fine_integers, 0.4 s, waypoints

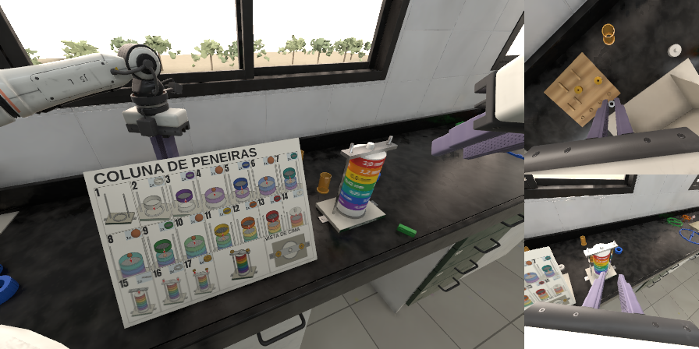R 511 -103 1227, 73 16 -67, 21 -98 0, 30. L 459 447 1059, 0 0 -100, 27 -96 0, 14. Base. Head 25 34. Camera 150 38 1363, 75 35 -57, 43 -90 0
51069,-10278,122750,-27776,-2935,-12373,2998,45891,44651,105896,-31126,-4208,-51,1441,0,0,0,4410,6008

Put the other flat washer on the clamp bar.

51056,-10264,122749,-27768,-2940,-12366,2998,49888,35753,119037,-31138,-4165,-66,1023,12,-6,-5,4388,6004
